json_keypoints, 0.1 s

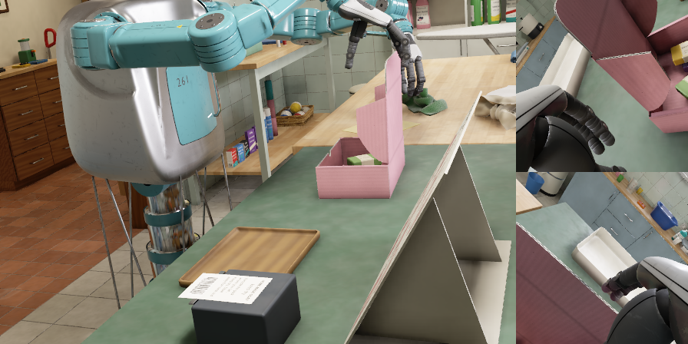R 597 -34 281, -1 0 -100, 100 5 -1, 96, tips 15 -12 123, 21 106 124, 4 106 125. L 610 220 166, 0 0 -100, -62 79 0, 25, tips 16 -23 125, 21 -63 126, 4 -64 125. Base. Camera 933 -1423 501, -40 87 -29, 92 38 -13
{"right": {"points": [598.0, -33.8, 401.1, 539.0, -37.1, 281.7, 654.8, -31.5, 280.6], "thumb": [14.7, -12.2, 122.7], "index": [21.4, 105.6, 124.3], "middle": [3.7, 106.0, 125.3]}, "left": {"points": [610.8, 220.3, 286.2, 596.4, 237.8, 166.2, 624.3, 202.3, 166.2], "thumb": [15.5, -23.3, 124.7], "index": [21.2, -63.1, 125.6], "middle": [4.5, -63.7, 125.4]}, "base": [0.0, 0.0, 0.000]}

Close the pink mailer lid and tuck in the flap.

{"right": {"points": [597.5, -33.9, 390.1, 539.0, -37.1, 270.4, 654.9, -31.4, 269.9], "thumb": [14.9, -12.3, 122.7], "index": [21.3, 105.6, 124.4], "middle": [3.8, 106.1, 125.2]}, "left": {"points": [614.1, 219.0, 286.9, 603.4, 232.7, 166.9, 625.0, 205.2, 166.9], "thumb": [15.5, -29.3, 124.7], "index": [21.2, -57.1, 125.6], "middle": [4.5, -58.7, 125.4]}}
